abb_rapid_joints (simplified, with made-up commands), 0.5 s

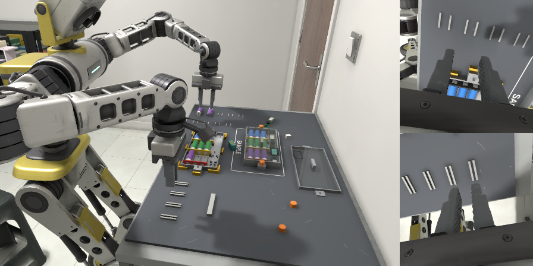R joints 123 73 -119 121 -80 87 -125, 360 -309 120, 0 1 -100, -17 -98 -1, 15. L joints 113 43 -117 100 -74 78 131, 447 207 97, -4 1 -100, 98 -17 -4, 32. Torso joints 383. Base. Camera 421 -857 516, 0 89 -45, 100 0 1
T_ROB_R: MoveAbsJ [123.4,72.7,-119.3,120.7,-80.2,87.4,-124.8], v10, fine, tool0;
T_ROB_R: g_MoveTo 14.7;
T_ROB_L: MoveAbsJ [112.8,43.3,-117.1,100.2,-73.8,78.5,130.9], v10, fine, tool0;
T_ROB_L: g_MoveTo 32.0;
Set_torso [383.5];
Set_base [0.0,0.0,0.0];

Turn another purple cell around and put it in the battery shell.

T_ROB_L: MoveAbsJ [112.8,55.8,-121.4,92.7,-77.6,77.9,112.0], v300, fine, tool0;
Set_base [-0.2,0.0,0.0];
